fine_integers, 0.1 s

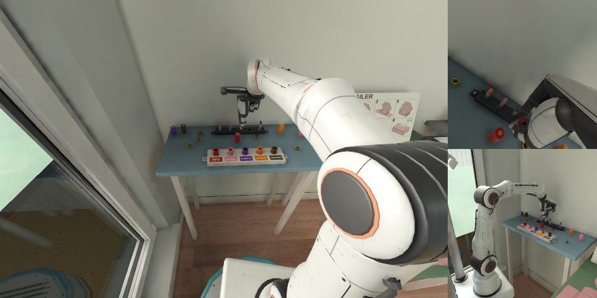R 668 169 110, 5 1 -100, 98 17 5, 1, tips 21 48 176, 23 78 178, 9 62 91, -14 59 81, -31 59 73. Base. Camera 24 168 515, 73 10 -67, 13 -99 0
66793,16863,11022,20028,23795,679,69,2107,4814,17632,2286,7834,17847,915,6192,9103,-1377,5864,8074,-3076,5886,7311,0,0,0

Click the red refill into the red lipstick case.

62331,19995,10876,20040,23883,574,0,2227,6074,17254,2477,6532,17376,913,6348,8894,-1487,6074,7965,-3040,5919,7252,0,-7,-1
